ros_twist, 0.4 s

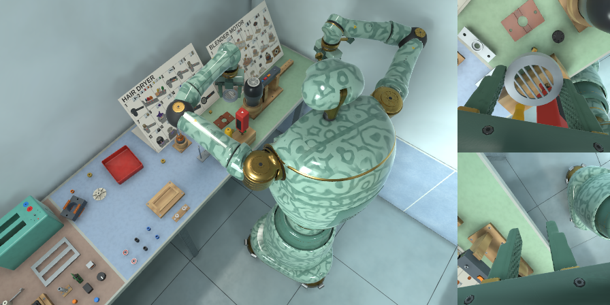R 400 -282 1047, 0 0 -100, -100 1 0, 30. L 494 110 1030, -1 2 -100, -54 -84 -1, 63. Base. Camera -273 503 2029, 46 -22 -86, -49 -87 -4

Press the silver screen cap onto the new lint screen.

right_twist: {linear: {x: 0.000, y: 0.000, z: 0.000}, angular: {x: 0.00, y: 0.00, z: 0.00}}
right_gripper: {position: 0.030}
left_twist: {linear: {x: 0.097, y: -0.242, z: 0.050}, angular: {x: -0.02, y: -0.01, z: 0.23}}
left_gripper: {position: 0.054}
cmd_vel: {linear: {x: 0.000, y: 0.000}, angular: {z: 0.000}}
